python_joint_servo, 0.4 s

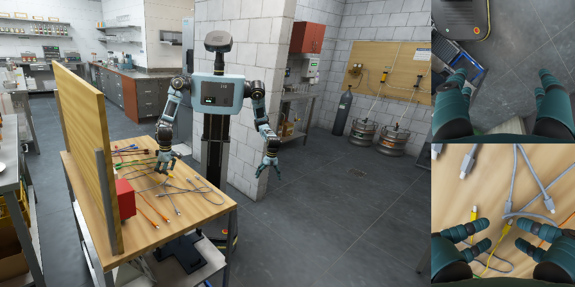R joints 21 16 -16 94 21 -110 30, 474 -223 918, -1 0 -100, 98 -22 -1, 36, tips 19 -26 111, 19 26 111, -19 26 110, -19 -26 110. L joints -29 14 13 121 18 -95 -94, 272 340 834, 0 0 -100, 0 100 0, 112, tips 19 66 131, 19 -66 131, -19 -66 131, -19 66 131. Torso joints 814. Base. Camera 1507 61 1540, -92 -3 -39, -6 100 5
right.servo_j([0.361, 0.273, -0.282, 1.639, 0.368, -1.913, 0.527])
right.gripper.move(0.036)
right.move_thumb(0.019, -0.026, 0.111)
right.move_index(0.019, 0.026, 0.111)
right.move_middle(-0.019, 0.026, 0.110)
right.move_ring(-0.019, -0.026, 0.110)
left.servo_j([-0.502, 0.243, 0.235, 2.113, 0.320, -1.652, -1.641])
left.gripper.move(0.112)
left.move_thumb(0.019, 0.066, 0.131)
left.move_index(0.019, -0.066, 0.131)
left.move_middle(-0.019, -0.066, 0.131)
left.move_ring(-0.019, 0.066, 0.131)
torso.move(0.814)
base.move(0.000, 0.000, 0.000)

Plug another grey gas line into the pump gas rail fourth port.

right.servo_j([0.441, 0.167, -0.323, 1.525, 0.297, -1.894, 0.657])
right.gripper.move(0.037)
right.move_thumb(0.019, -0.027, 0.110)
right.move_index(0.019, 0.027, 0.111)
right.move_middle(-0.019, 0.027, 0.110)
right.move_ring(-0.019, -0.027, 0.110)
left.servo_j([-0.503, 0.242, 0.236, 2.113, 0.321, -1.651, -1.642])
